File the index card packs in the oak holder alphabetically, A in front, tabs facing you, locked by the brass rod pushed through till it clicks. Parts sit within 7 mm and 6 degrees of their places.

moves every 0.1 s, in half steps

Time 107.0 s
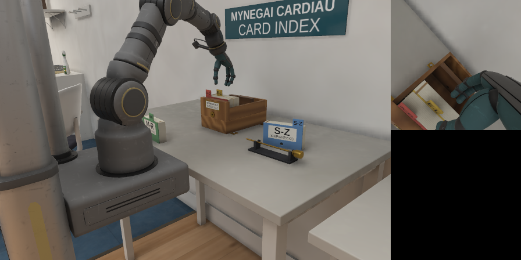C517 R520542528483598487579521558042t513512605i518567605m503567605e477478446

R362502438508504491500
R362504436508504491500
R361504437506504490500
R361506437506504490500
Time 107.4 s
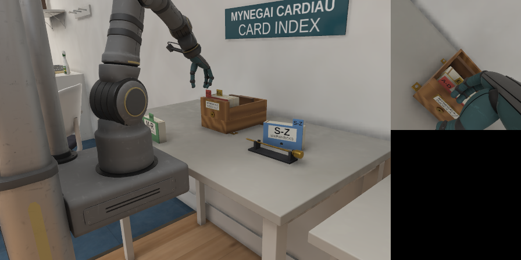C517 R499542519489599492581513557042t513512605i518567605m503567605e463469433

R361504437506504490500
R361506437508504491500
R363510437508502491500
R368520440506502490500
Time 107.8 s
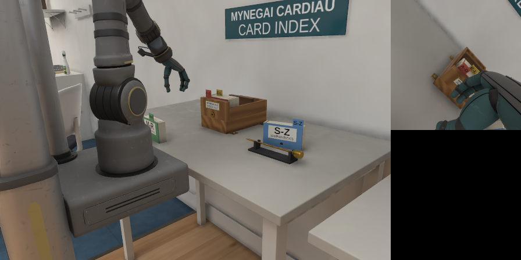C517 R477543510495600497582506556042t513512605i518567605m503567605e453466421

R385542447505502491500
R409564458504502493500
R442570473
R469562486
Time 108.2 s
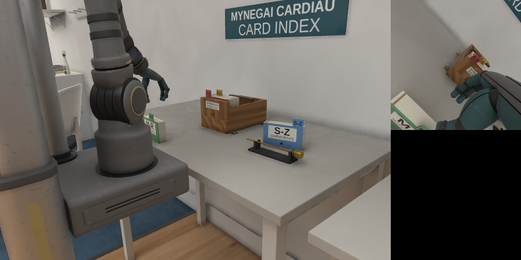C517 R461551503500600500583500556042t513512605i518567605m503567605e450466417

R487542495
R497522498
hold
hold
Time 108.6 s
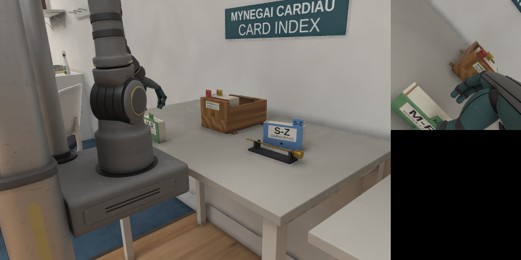C517 R459556502500600500583500556042t513512605i518567605m503567605e451466420

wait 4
R504500500
hold
hold
hold
R502498501
hold
hold
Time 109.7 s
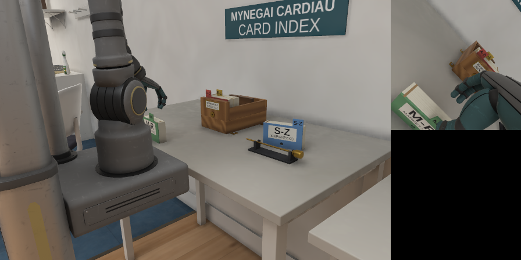C517 R459556502500600500583500556042t513512605i518567605m503567605e451466420

R502510501
R502524501
R502544501
R502554501
